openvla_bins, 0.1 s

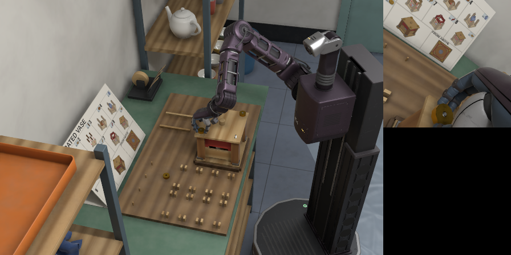R 38 10 1905, 4 75 66, -88 -29 38, 19, tips 11 24 104, 20 56 105, 5 55 105, -8 35 47, -18 35 43. Base. Camera 1468, -4 -74 -67

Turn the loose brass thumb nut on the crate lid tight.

128 128 128 129 131 132 60 126 125 128 128 131 128 128 130 128 128 128 128 128 128 128 128 128 128
